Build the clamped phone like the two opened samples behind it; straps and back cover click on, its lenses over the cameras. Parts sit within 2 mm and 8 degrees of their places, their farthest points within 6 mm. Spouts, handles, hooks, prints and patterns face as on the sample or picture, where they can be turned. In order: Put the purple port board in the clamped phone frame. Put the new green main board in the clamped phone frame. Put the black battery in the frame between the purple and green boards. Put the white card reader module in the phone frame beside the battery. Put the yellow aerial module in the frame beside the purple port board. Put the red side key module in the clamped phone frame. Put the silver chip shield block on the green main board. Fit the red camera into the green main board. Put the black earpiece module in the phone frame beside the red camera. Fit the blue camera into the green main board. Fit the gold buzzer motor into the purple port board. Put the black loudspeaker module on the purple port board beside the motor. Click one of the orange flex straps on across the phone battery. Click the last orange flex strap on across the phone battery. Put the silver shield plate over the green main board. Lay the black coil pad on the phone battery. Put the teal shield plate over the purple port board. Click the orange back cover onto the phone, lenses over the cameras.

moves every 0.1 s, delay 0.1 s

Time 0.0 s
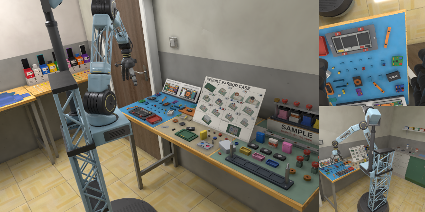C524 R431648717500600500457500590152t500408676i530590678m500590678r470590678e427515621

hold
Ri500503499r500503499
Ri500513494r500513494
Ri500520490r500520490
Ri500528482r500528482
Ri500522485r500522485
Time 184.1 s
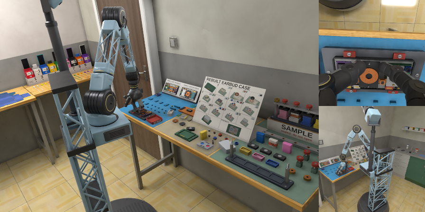C524 R438700694500600500437500578021t500477676i530625657m500521678r470621660e434528641

R506486501500497500500r500505496
R515477502500494500500r500504496
R529475503500488500500t500503500m500497500r500501499
R544481505500482500500t500505500m500495500
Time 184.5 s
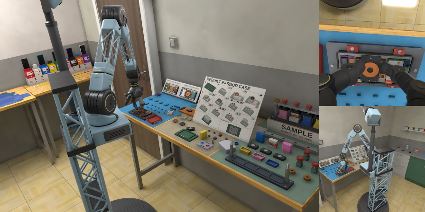C524 R441695694500600500434500575024t500476676i530625657m500523678r470624658e436526636

R557490507500477500500e537505487
R563496509500474501500t500501500m500499500e542510490
R565499508501473501500t500501500i500498502m500498500r500501499
R567500509501472500500t500501500i500499500m500498500r500502498
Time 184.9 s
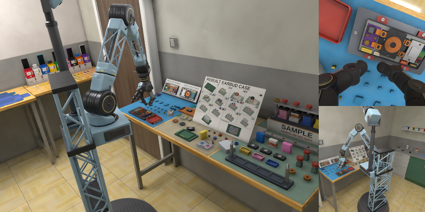C524 R461690697500600500415500553016t500480676i530625657m500519678r470623659e449526630

R569500509501472500500i500498501r500501499
R569500509501471500500i500498502r500500499
R569501509501471500500i500502499r500502498
R568501509501471500500m500499500r500504496
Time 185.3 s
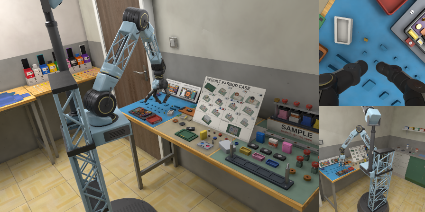C524 R488690701499600501401499516014t500481676i530623658m500518678r470622660e469534626

R568500509501472500500r500505496
R569500509501472500500r500505496
R568503509501472500500r500504496
R565511509501473500500r500501499
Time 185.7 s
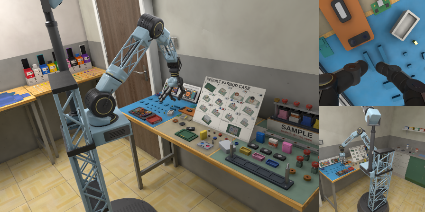C524 R516689705498600501403498476013t500481676i530625657m500517678r470623658e488546621

R557519508501476500500r500502498
R543525506501482499500
R526525504501489499500
R511519503501495499500
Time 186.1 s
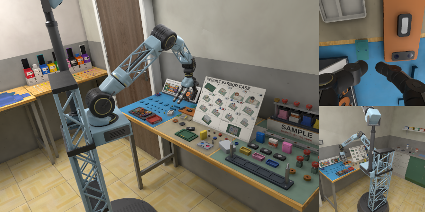C524 R539696708497600500416497445013t500481676i530625657m500517678r470623659e502563620

R503511501
R499504500500500499500
hold
hold
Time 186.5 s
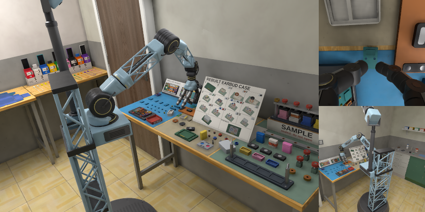C524 R542701709497600500419498442013t500481676i530625657m500517678r470623659e505568621

hold
R500503500
R500507501
R500510501
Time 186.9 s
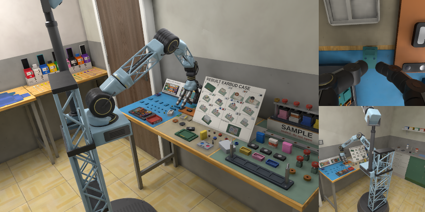C524 R542702709498600500419498442013t500481676i530625657m500517678r470623659e505568621

R500510500500499499500
R500508500
R500505500500500500500
R500503500
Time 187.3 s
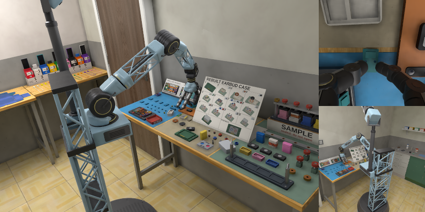C524 R542705709498600500419499441013t500481676i530625657m500517678r470623659e505569622

hold
hold
R500500500t500501500m500498500r500502498
Rt500504500m500495500
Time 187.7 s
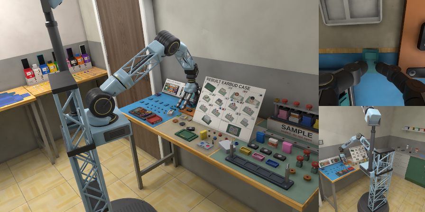C524 R542706709498600500419498441013t500481676i530625657m500517678r470623659e505570623

Rt500504500
Rt500504500m500495500
Rt500499500m500499500
Rt500502499i500498501m500495498r500501499
Ri500496504r500498501
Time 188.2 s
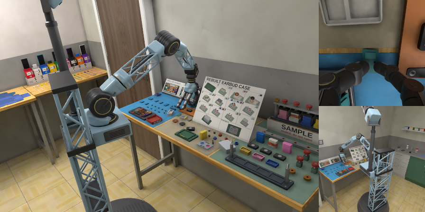C524 R542706709498600500419498441007t500483676i530625657m500513679r470622659e505570623

Ri500495504r500497502
Ri500497503r500498502
hold
Ri500495503r500502498
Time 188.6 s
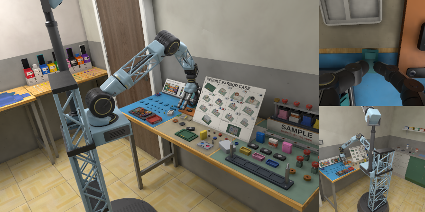C524 R542706709498600500419498441007t500483676i530619662m500513678r470615665e505570623

hold
R500498500
R500495499i500496503r500503498
R495485498500502500500
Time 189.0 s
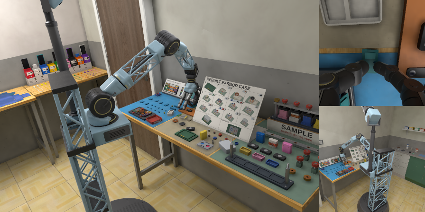C524 R542706709498600500419498441007t500483676i530614665m500513678r470613667e505570623

R485473496500507500500
R470465494500514500500e475459496
R453465490500522500500e465450497
R441473487500528500500e459449499
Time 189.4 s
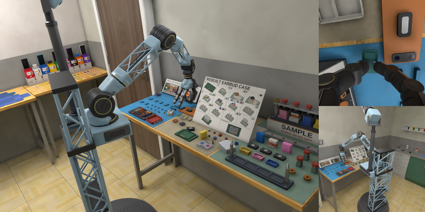C524 R534695707498600501412499453007t500483676i530611668m500513678r470616665e500561621

R434485485500532500500e457455502
R432494485499533500500
R431499485499533500500
R431499485499533500500
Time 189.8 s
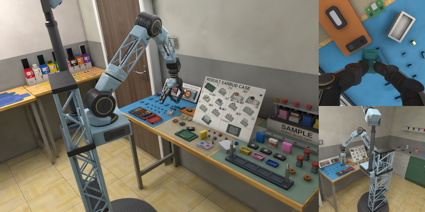C524 R508690701500600502400500495007t500483676i530611668m500513678r470616665e483542621

R432499484499533500500
R433499485500532501500
R434500485500532501500
R436501485499531500500
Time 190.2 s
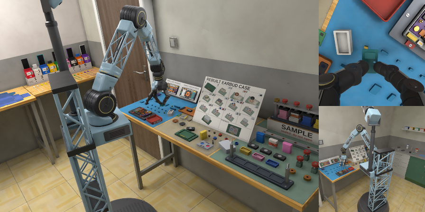C524 R481690695501600503408500540007t500483676i530611668m500513678r470616664e463530625

R439502486499529500500
R446505489499526500500
R459512490499520500500
R473518494499513501500
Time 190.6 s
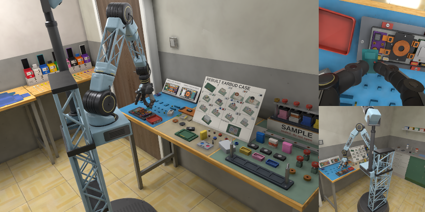C524 R458691689502600502431500572007t500483676i530611668m500513678r470616664e445524628

R486517497500507501500
R495511499
hold
hold
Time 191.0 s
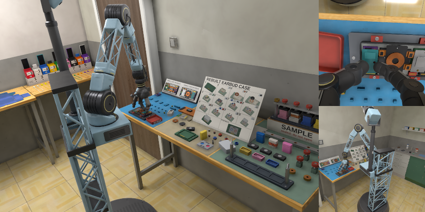C524 R452697688502600501437500578007t500483676i530611668m500513678r470616664e441525634

hold
hold
R501502500
R501504500
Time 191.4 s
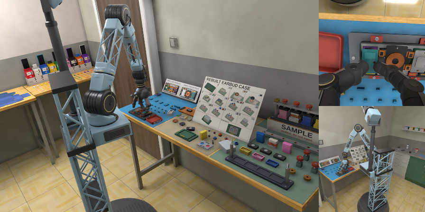C524 R453697688501600501437500578007t500483676i530611668m500513678r470616664e441526634

R501505500
R500504500
R500503500
R500503500
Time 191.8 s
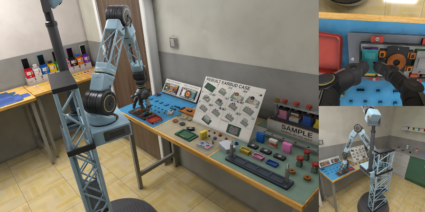C524 R453699688501600501437500578007t500483676i530611668m500513678r470616664e442527635

hold
R500501500
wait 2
Ri500501499m500497498r500501499
Rt500501499i500507495m500500499r500504496
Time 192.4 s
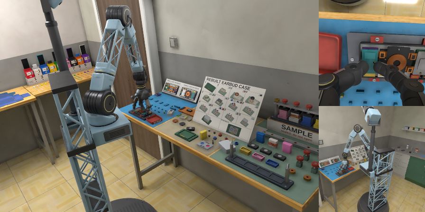C524 R453700688501600501437500578007t500483676i530611668m500513678r470616664e442527636

Rt500499500i500512491m500503500r500508493
Ri500513490m500504500r500510491
Rt500498500
Rt500499500r500506494
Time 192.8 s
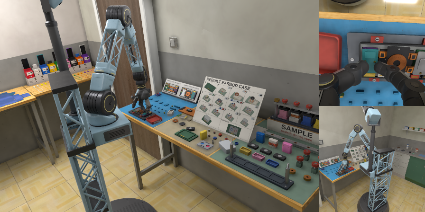C524 R453700688501600501437500578008t500482676i530621660m500514678r470619662e442527636

R500499500t500497500m500506501r500503497
R500496500t500494500m500510501
R504489499t500493500m500513501r500503497
R511480499500500501500t500494500m500508500r500506495
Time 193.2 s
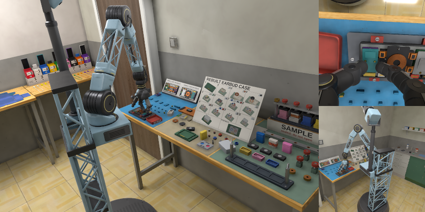C524 R453699688501600501437500578016t500480676i530625657m500519678r470619662e442527636

R524478498m500502500
R539483498m500498500
R552491497e523502488
R560497497
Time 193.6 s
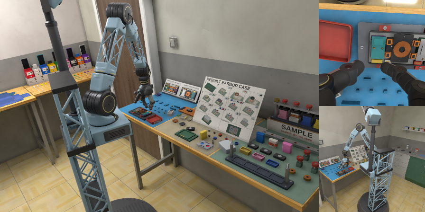C524 R459692688501600501437499578028t500474676i530625657m500526678r470623659e446524628

R563499497
R564500497
R564500496
R563500496
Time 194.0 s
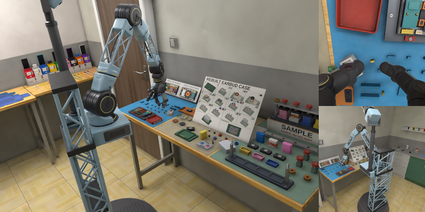C524 R486691687500600501437499578027t500474676i530625657m500524678r470624657e459527625

R564500496499501500500
R564500497
R562502497
R557503497
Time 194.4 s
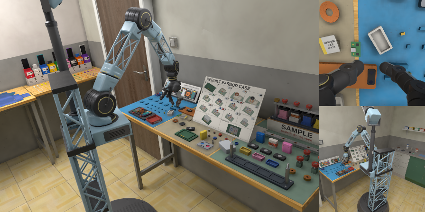C524 R509691686500600500437500578027t500474676i530625657m500524678r470624657e472534622

R547507498
R532513499
R517515499
R506512499
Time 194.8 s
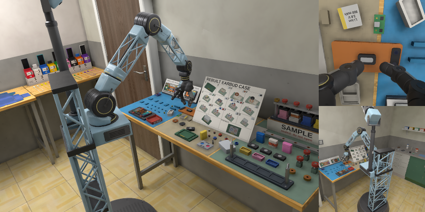C524 R531694685499600500438500578027t500474676i530625657m500524678r470624657e483541621

R502506500
hold
hold
hold
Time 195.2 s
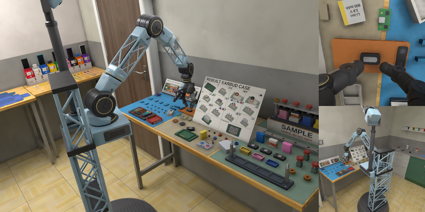C524 R533697685500600500438500578027t500474676i530625657m500524678r470624657e484544622

R499504499
R499508499
R499510499
R500509500
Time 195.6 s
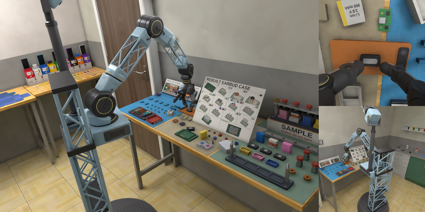C524 R533699685500600500438500578027t500474676i530625657m500524678r470624657e485544623

R500507500
R500505500
R500502500
R500501500
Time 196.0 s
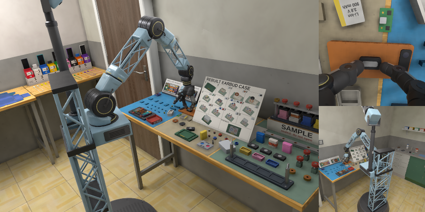C524 R533702685500600500438500578027t500474676i530625657m500524678r470624657e486546624

Rt500502500m500498500
Rt500505500m500495500
Rm500495500
Rt500505500m500495500
Rt500505500m500495500
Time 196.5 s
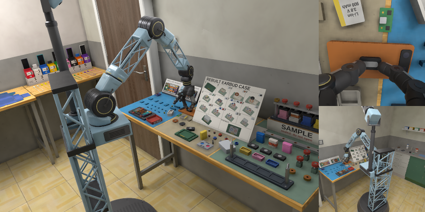C524 R533702685500600500438500578020t500478676i530625657m500521679r470624657e486546624

Rt500502499m500495498
Rt500505498i500497503m500491497r500497503
Rt500508497i500492507m500487495r500492506
Rt500508497i500492507r500491508
Ri500492507r500492506
Ri500491507r500492506
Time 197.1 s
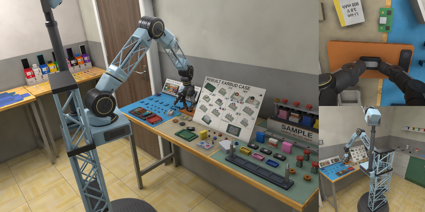C524 R533702685500600500438500578020t500477676i530619662m500520679r470618663e486546624

Ri500492506r500492506
Rr500492505
Ri500496502r500492505
R500498500
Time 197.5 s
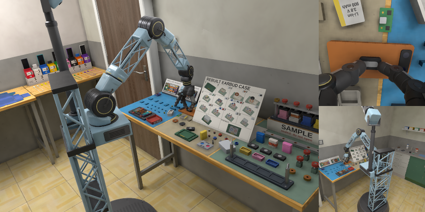C524 R533702685500600500438500578020t500477676i530611668m500520679r470611668e486546624

R499495500r500494503
R494486501i500495503
R485476503i500492504r500496502e481482498
R471472507r500496502e473477500
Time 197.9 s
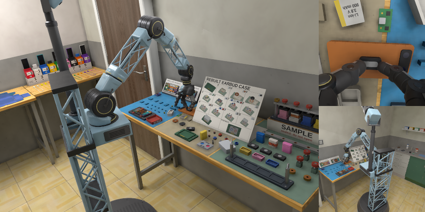C524 R532700685500600500438500578020t500477676i530607670m500520679r470601674e485545623

R454478510e469477503
R442487513499499500500i500495502r500497501
R435495514
R433498515i500496502r500497501
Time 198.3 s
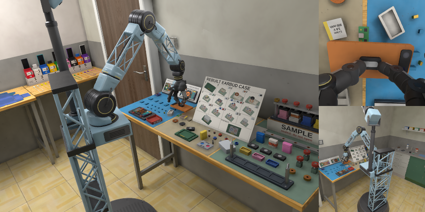C524 R516691688501600500437500578020t500477676i530599674m500520679r470597675e473536624

R433500515
R433500515
R433500515
R433499515
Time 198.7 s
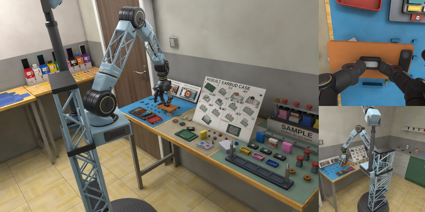C524 R492691693501600500437501578020t500477676i530595676m500520679r470595676e459530629

R433499515
R435500514
R439500514
R452500511
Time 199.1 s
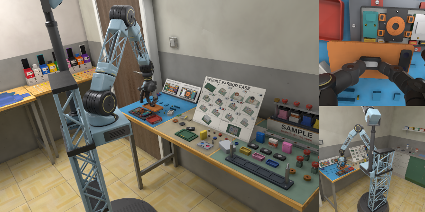C524 R462691700501600500437501578020t500477676i530595676m500520679r470595676e446528634

R468501507
R484502503
R494503501
hold
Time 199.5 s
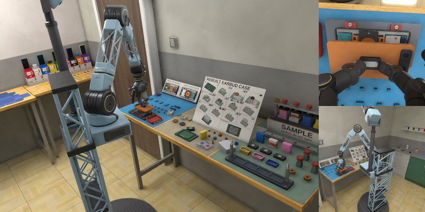C524 R448691703501600500437501578020t500477676i530595676m500520679r470595676e439527637

hold
hold
R498501498
R495502495
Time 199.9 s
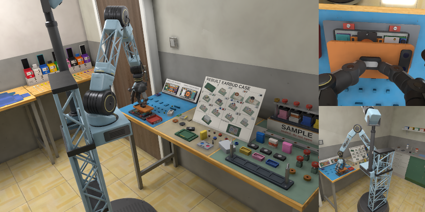C524 R447692703500600500437500578020t500477676i530595676m500520679r470595676e439527637

R492503493
R491503493501500500500
R493504495
R496505496
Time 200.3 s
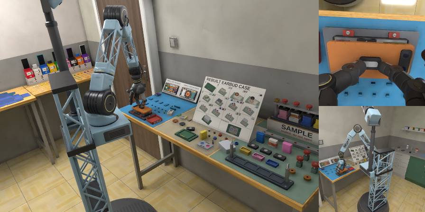C524 R444693701500600500437500578020t500477676i530595676m500520679r470595676e438527637

R498506498
R500506499
R500505500
R500505500
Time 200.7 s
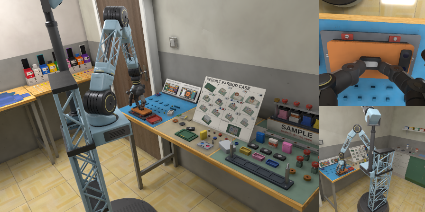C524 R443695700500600501437500578020t500477676i530595676m500520679r470595676e437528638

R500504500
R500503499
R500502500
R500502500
R500503500
